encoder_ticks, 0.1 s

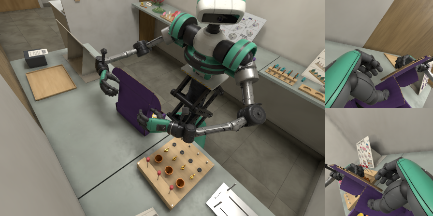R joints 54 36 -34 67 127 -66 -3, 587 -116 1003, -38 89 -25, 90 42 12, 45, tips 14 13 125, 21 73 126, 4 72 125, -12 73 121, -28 74 110. L joints 54 49 -50 85 139 -42 -2, 572 92 999, -23 -94 -24, -96 26 -10, 41, tips 14 -16 125, 21 -73 126, 4 -72 125, -12 -72 122, -28 -75 110. Torso joints 238. Base. Camera 903 476 1574, -51 -45 -73, -74 67 11
2663,2454,1658,2810,3494,1295,2013,45,14,13,125,21,73,126,4,72,125,-12,73,121,-28,74,110,2663,2602,1479,3014,3634,1572,2022,41,14,-16,125,21,-73,126,4,-72,125,-12,-72,122,-28,-75,110,238,0,0,2048

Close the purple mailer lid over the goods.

2659,2455,1659,2815,3495,1298,2011,42,15,15,125,21,72,126,4,71,125,-12,73,121,-28,74,110,2662,2602,1479,3018,3632,1576,2022,40,16,-17,125,21,-72,126,4,-71,126,-12,-73,122,-28,-74,110,238,0,0,2048
